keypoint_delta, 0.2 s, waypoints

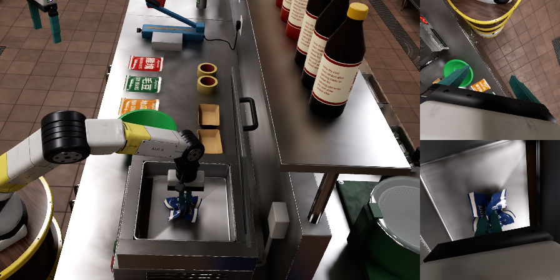R 2 1076 871, 0 100 0, -100 0 -3, 7. L -494 721 1297, 0 100 0, -73 0 69, 110. Camera 1224, 5 67 74, 100 -8 0

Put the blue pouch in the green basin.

R498466505496499500505499500 L500500500500500500500500500
